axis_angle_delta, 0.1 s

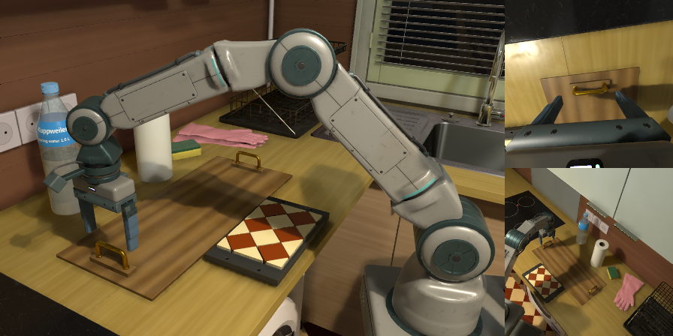R 659 -6 80, -1 0 -100, 91 -42 -1, 101. Base. Camera 320 667 559, 10 -90 -43, -99 -12 2

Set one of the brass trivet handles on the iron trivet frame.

position: 0.5 0.2 -0.2; rotation: 0.10 -0.17 0.98 2.1
base: 0.0 0.0 0.0
